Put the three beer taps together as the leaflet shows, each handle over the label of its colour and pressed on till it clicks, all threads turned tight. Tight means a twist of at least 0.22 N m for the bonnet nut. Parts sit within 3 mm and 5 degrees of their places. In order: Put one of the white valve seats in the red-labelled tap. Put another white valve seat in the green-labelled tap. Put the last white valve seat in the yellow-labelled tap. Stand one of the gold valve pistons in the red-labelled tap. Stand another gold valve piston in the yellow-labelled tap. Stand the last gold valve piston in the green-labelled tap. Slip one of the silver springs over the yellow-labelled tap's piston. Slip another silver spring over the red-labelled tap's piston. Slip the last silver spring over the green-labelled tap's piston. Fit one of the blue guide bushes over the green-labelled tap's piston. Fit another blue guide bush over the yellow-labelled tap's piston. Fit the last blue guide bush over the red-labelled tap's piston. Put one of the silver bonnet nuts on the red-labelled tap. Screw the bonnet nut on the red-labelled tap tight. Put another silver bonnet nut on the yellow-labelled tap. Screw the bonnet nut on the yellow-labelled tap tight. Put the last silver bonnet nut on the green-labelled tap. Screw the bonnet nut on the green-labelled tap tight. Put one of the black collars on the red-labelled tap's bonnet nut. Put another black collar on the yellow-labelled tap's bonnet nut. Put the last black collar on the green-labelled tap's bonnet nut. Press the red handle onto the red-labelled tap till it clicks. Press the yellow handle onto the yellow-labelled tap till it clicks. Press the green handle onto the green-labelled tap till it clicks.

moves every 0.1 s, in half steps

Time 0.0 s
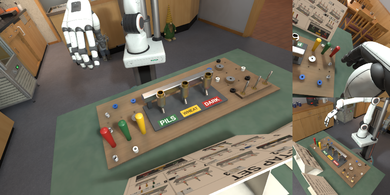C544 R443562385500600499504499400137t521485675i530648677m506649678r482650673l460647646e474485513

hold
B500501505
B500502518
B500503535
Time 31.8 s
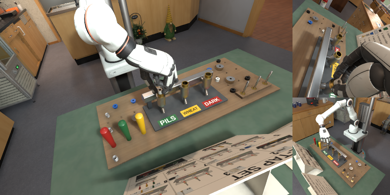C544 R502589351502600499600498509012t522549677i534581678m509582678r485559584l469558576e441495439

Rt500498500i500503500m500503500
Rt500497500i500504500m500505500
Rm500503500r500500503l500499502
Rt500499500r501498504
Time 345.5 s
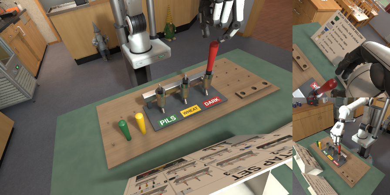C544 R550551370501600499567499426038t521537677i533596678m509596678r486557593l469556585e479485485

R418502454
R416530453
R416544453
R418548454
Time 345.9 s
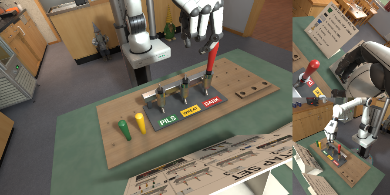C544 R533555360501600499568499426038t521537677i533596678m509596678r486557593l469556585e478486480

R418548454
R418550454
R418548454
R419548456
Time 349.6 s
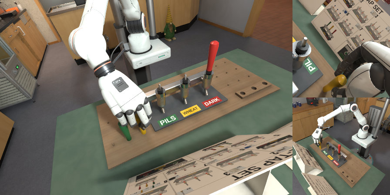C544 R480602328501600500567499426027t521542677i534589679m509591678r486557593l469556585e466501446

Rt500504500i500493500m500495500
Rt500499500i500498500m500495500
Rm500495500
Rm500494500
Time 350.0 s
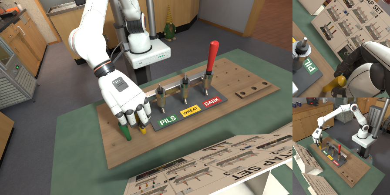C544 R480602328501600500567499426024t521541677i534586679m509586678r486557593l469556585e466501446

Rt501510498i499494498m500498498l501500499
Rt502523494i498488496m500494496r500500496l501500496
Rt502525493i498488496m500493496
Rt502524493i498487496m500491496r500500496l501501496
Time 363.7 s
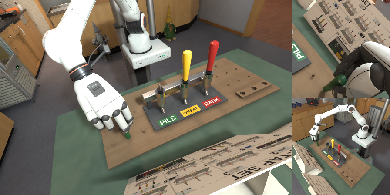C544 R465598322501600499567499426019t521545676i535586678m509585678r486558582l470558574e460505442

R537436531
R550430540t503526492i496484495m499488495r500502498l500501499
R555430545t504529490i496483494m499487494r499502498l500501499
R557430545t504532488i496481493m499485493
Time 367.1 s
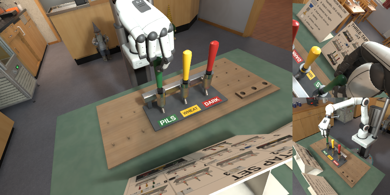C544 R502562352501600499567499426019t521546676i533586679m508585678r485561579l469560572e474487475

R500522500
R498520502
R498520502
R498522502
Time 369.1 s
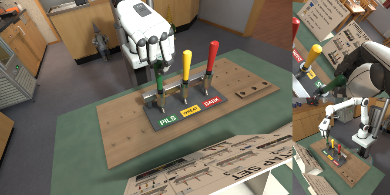C544 R502563351501600499567499426023t520543677i534588679m508587678r485561579l469560572e474487475

Rt500498499i500502499m500502499
Rt501492499i499509499m500509499r500498505l501498504
Rt501493500i499507500m500508500l500498504
Rt501496500r500498510l501497508
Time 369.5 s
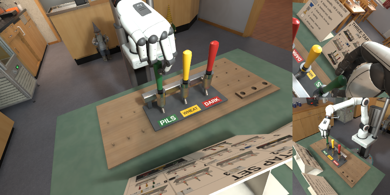C544 R502563351501600499567499426037t521537676i533596678m508595677r486559583l469558575e474487475

Rr500498507l500499505
Rt500501501i500499500r500500505l501500505
Rr500500503l501500502
Rr500500503l501500502
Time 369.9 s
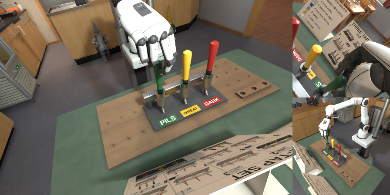C544 R502563351501600499567499426038t521537677i533596678m508596678r486558590l469557581e474487475

Rl500500502
Rr500499502l500500502
R500494502t500495500i500506500m501505500
R500484502t500494500i500507500m501506500l501499501
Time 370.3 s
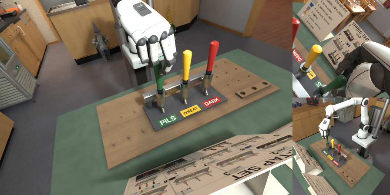C544 R502563352501600499567499426038t521537677i533595678m508596678r486557593l469556583e474487475

R498468500l501499501
R498452500
R495440513
R487436534
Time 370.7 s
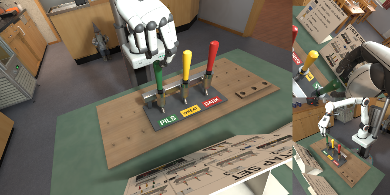C544 R502554352501600499567499426050t521531677i533602678m509602678r486557594l470555584e474487477

R480434547
R477436554
R480446549
R484456540
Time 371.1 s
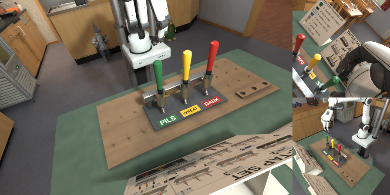C544 R498540363501600498567498426050t521531677i533602678m509602678r486557594l470555584e473485487

R488468529
R492480518
R496490509
hold
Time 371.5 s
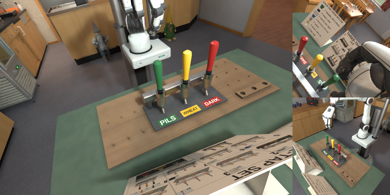C544 R496536367501600499567498426050t521531677i533602678m509602678r486557594l470555584e473484491

hold
hold
hold
hold
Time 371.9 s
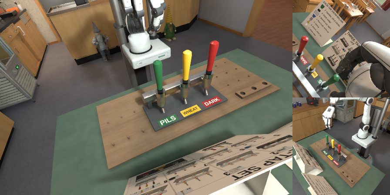C544 R496536367501600499567499426050t521531677i533602678m509602678r486557594l470555584e473484491

hold
hold
hold
hold
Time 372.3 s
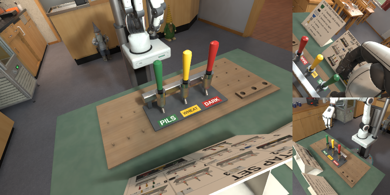C544 R496536367501600499567499426050t521531677i533602678m509602678r486557594l470555584e473484490

hold
hold
hold
hold
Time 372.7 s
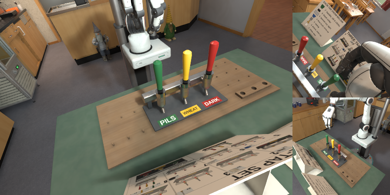C544 R496536367501600499567499426050t521531677i533602678m509602678r486557594l470555584e473484490

done
